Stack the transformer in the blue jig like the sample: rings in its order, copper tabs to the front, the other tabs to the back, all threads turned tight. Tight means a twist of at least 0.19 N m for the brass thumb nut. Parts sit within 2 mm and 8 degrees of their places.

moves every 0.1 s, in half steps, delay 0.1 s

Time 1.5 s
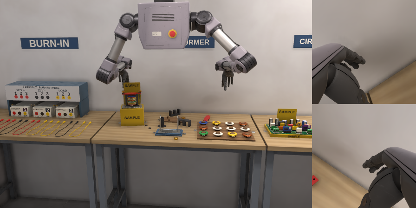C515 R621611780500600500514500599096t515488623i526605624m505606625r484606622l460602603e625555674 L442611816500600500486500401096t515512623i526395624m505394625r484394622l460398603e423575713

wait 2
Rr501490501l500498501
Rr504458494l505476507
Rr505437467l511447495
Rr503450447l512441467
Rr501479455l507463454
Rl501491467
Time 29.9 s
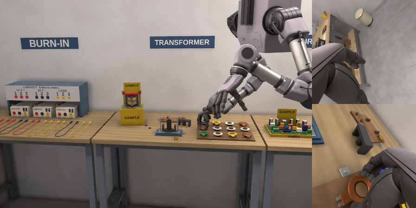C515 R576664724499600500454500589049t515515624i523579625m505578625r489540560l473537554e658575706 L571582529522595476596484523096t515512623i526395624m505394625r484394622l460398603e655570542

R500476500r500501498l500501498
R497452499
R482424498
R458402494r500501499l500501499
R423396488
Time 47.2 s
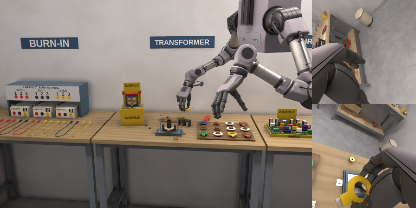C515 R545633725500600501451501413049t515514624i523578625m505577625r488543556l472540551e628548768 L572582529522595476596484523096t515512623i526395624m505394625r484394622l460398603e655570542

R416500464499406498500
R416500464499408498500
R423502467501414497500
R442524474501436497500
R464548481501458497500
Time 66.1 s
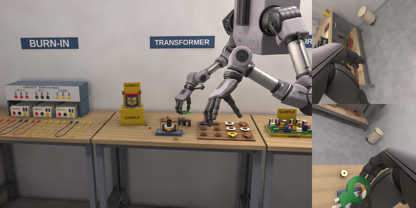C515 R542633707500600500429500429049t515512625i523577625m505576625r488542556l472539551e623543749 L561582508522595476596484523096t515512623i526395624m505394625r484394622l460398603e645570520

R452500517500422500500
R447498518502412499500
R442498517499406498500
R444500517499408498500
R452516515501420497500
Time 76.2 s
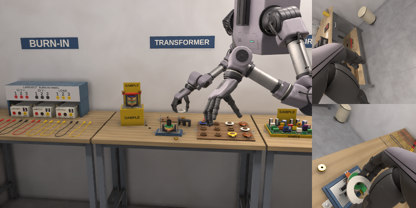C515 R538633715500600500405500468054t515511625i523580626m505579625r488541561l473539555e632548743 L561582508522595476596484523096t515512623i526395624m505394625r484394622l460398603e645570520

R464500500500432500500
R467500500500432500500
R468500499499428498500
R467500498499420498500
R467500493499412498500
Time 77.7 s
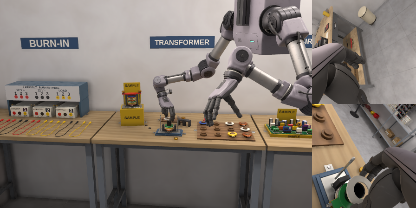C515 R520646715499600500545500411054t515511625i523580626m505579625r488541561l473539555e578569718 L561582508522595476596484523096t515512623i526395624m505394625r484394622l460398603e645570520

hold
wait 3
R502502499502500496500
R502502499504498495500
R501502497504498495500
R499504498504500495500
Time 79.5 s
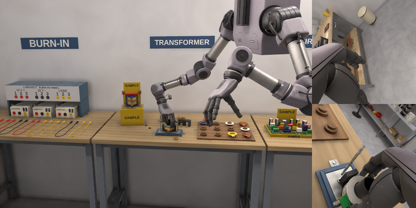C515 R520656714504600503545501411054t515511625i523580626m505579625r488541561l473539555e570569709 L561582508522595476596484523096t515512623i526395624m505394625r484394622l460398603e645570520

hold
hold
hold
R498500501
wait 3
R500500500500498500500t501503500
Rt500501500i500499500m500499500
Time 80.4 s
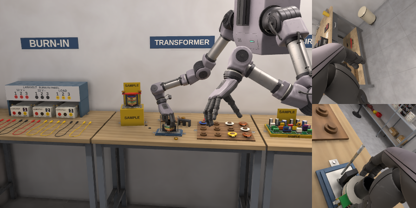C515 R520656714504600503546501411054t515511625i523580626m505579625r488541561l473539555e569569709 L561582508522595476596484523096t515512623i526395624m505394625r484394622l460398603e645570520

Rt500499500i500501500m500501500
R500496500
R499476503t500499500i500501500m500501500
R502454503500504500500t500499500i500502500m500502500
R516436502500518500500t500497500i500504500m500503500
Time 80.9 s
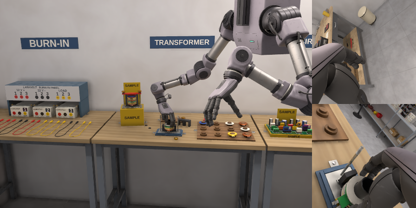C515 R520654714504600503546501411056t515510625i524581626m505581625r488541561l473539555e571570710 L561582508522595476596484523096t515512623i526395624m505394625r484394622l460398603e645570520

R534430497500536500500t500493500i501508500m500508500r500500502l500500501
R561452494500562500500t500493500i501508500m500509500r500499503l500499503
R579480489497586499500t500496500r500499504l500499504
R587496486496596501500
R588498488498598501500l500500502
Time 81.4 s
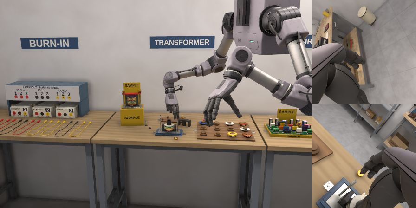C515 R532640713505600503503503400072t515503625i524590626m505590625r489540564l473538557e600561736 L561582508522595476596484523096t515512623i526395624m505394625r484394622l460398603e645570520

R581500488498590501500r500500501
R570504490497580502500
R563506490497572502500
R567526489498576501500
R572556489499580503500
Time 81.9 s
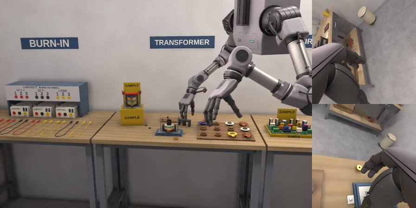C515 R550641711505600499435502424073t515502625i524590626m505591625r489540566l473538559e626542748 L561582508522595476596484523096t515512623i526395624m505394625r484394622l460398603e645570520

R560564489501566502500
R539554494501542502500
R518536498501522502500
hold
hold
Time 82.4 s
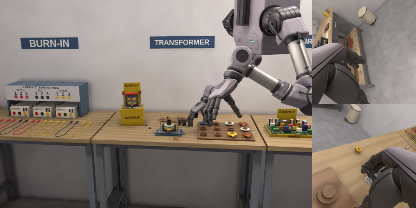C515 R565654708503600495404501471073t515502625i524590626m505591625r489540566l473538559e650555725 L561582508522595476596484523096t515512623i526395624m505394625r484394622l460398603e645570520

hold
hold
B496504496
B486512486
B475523475
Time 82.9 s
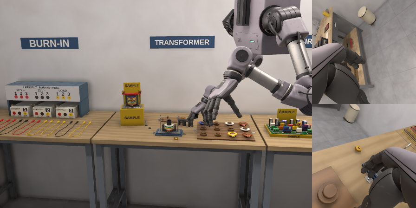C515 R565654708502600496404501472073t515502625i524590626m505591625r489540566l473538559e651556724 L561582508522595476596484523096t515512623i526395624m505394625r484394622l460398603e645570520

B466532466
R505502497 B462537461
B462537461
B467532466
B475523474
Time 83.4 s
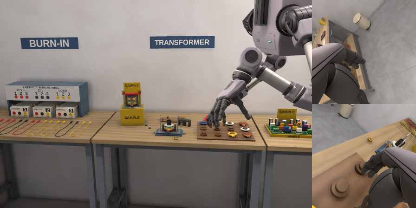C515 R598654702502600495401501484073t515502625i524590626m505591625r489540566l473538559e684556707 L567582504519595473598483510096t515512623i526395624m505394625r484394622l460398603e652570505

B487512486
hold
hold
hold
hold
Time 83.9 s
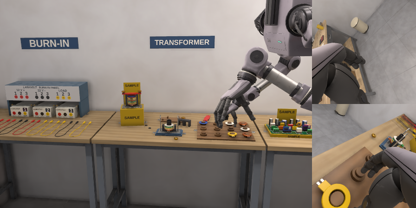C515 R610654698501600495401501489073t515502625i524590626m505591625r489540566l473538559e696556699 L570582502517595473599484505096t515512623i526395624m505394625r484394622l460398603e654570499

hold
hold
R511494498500512500500
R522490493500526500500
R536494489503538501500
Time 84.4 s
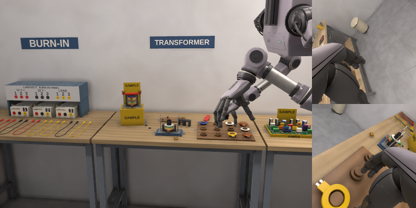C515 R611653698502600495400501495073t515502625i524590626m505591625r489540566l473538559e697555698 L569582502517595473599484505096t515512623i526395624m505394625r484394622l460398603e654570499

R541498485503548501500
R542500484503550501500
R548502483503558501500
R560502478503572501500
R567500475503580501500
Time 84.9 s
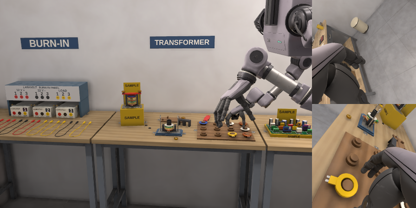C515 R623653694500600498410501544073t515502625i524590626m505591625r489540566l473538559e706554684 L569582502517595473599484505096t515512623i526395624m505394625r484394622l460398603e654570499

R561504477503578501500
R554510481502570499500
R539522486502548499500
R520532494502524499500
R506522498500508500500
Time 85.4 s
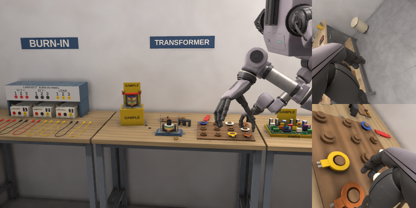C515 R638656689499600500450500587073t515502625i524590626m505591625r489540566l473538559e711554663 L570582502517595472599484505096t515512623i526395624m505394625r484394622l460398603e654570499

hold
R500500500499500498500
R500500500
hold
R500504500t500499500i500499500m500498500
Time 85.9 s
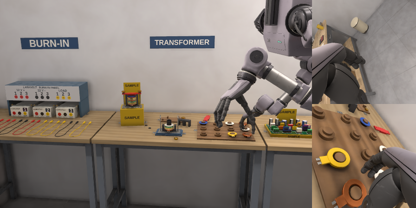C515 R638658689500600500452500588073t515502625i524590626m505591625r489540566l473538559e710556662 L569582502517595473599484505096t515512623i526395624m505394625r484394622l460398603e654570499

R498518501500496500500t500503499i500496499m500495500
R497532502500494500500t500507500i499493500m500491500
R498526501500494500500t500510500i499491500m500490500
R498514501t500510500i499490500m500489500
Rt500510500i500495500m500495500
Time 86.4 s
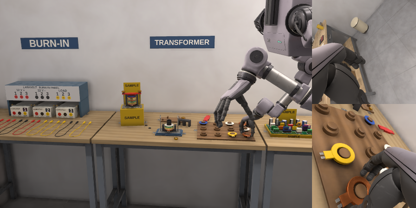C515 R637663689500600500449500586059t515508625i524583625m505582625r489540566l473538559e707558663 L569582502517595472599484505096t515512623i526395624m505394625r484394622l460398603e654570499

Rt500503500i500495500m500496500
Ri500499500m500499500
Rt501506499i500496499m500496499r500500498l500500498
Rt501511499i500495500m500495499r500500497
Rr500500497l500500497
Rt501512499i499493500m500493499r500500497
Ri499493499r500500497l500500498
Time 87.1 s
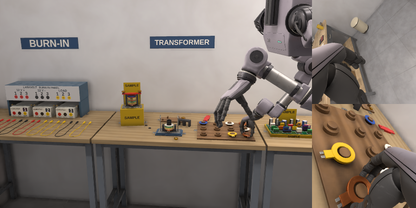C515 R637664689500600500449500586049t515513625i523578626m505577625r489540563l473538557e707558663 L569582502517595473599484505096t515512623i526395624m505394625r484394622l460398603e654570499

Rr500500497l500500498
R500496500t501513499r500500497l500500498
R500478500
R498452501r500501497l500501498
R489424502
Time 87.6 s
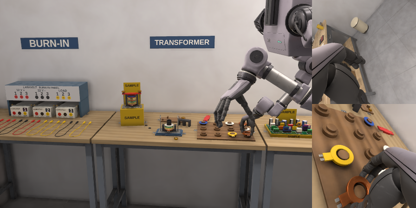C515 R637660689500600500449500586049t515513625i523577626m505576625r489540558l473538554e708557663 L569582502517595473599484505096t515512623i526395624m505394625r484394622l460398603e654570499

R473400506
R438394515r500501499l500501498
R404404522501502502500
R382434525
R375464525502502499500
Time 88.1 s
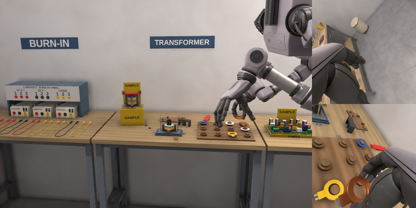C515 R625637692500600500449500586049t515513625i523577626m505576625r488542556l472539551e711554663 L570582502517595473599484505096t515512623i526395624m505394625r484394622l460398603e654570499

R373488526
R376498526500502500500
R374498527
R374498527500502500500
R374498527
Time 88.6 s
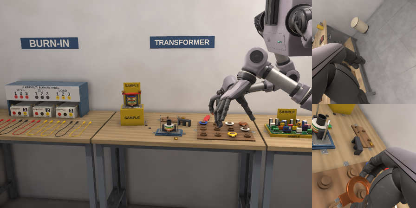C515 R587633700500600500451500587049t515513625i523577626m505576625r488542556l472540551e684574672 L570582502517595472599484505096t515512623i526395624m505394625r484394622l460398603e654570499

R379498527503502501500
R379498527503504501500
R378498525
R376498526
R376498526501502502500
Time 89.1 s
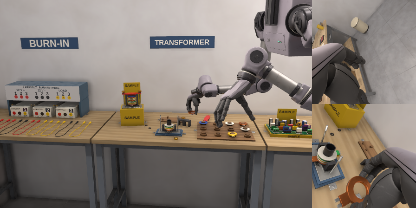C515 R553633707500600500453500588049t515513625i523577626m505576625r488542556l472540551e650584675 L569582502517595472599484505096t515512623i526395624m505394625r484394622l460398603e654570499

R378498525
R382500525
R406500521500502500500
R432504513
R466530506
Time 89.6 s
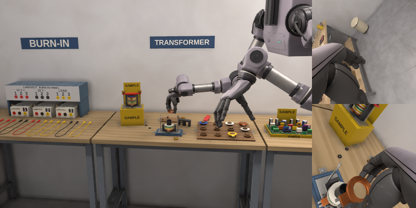C515 R523632714501600500455500589049t515513625i523577626m505576625r488542556l472540551e616579675 L569582502517595472599484505096t515512623i526395624m505394625r484394622l460398603e654570499

R488554500
R502556499
R502546499
R500526500
hold
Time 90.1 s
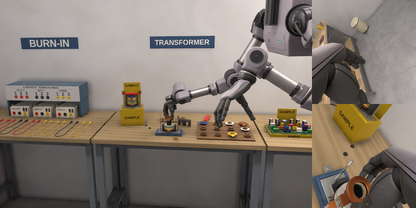C515 R520644714501600500455500589049t515513625i523577626m505576625r488542556l472540551e608576673 L570582502517595472599484505096t515512623i526395624m505394625r484394622l460398603e654570499

hold
hold
R502502503
R501506504499498503500
R501508504
R501512502
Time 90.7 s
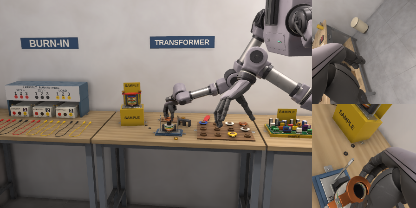C515 R520645715500600500454500589049t515513625i523577626m505576625r488542556l472540551e609576673 L569582502517595473599484505096t515512623i526395624m505394625r484394622l460398603e654570499

R497518499
R499526498
R502530499
R502528499
R500516500
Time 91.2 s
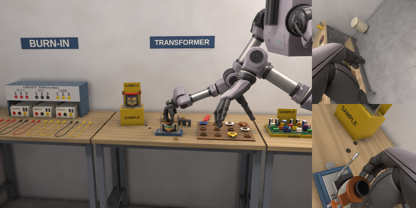C515 R520651715499600500454500589049t515513625i523577626m505576625r488542556l472540551e606575673 L569582502517595472599484505096t515512623i526395624m505394625r484394622l460398603e654570499

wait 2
R500500500
hold
Rt500509499i500495499m500495499r500501500
Rt500503500i500498500m500498500
Rt500499500i500501500m500501500r500499500
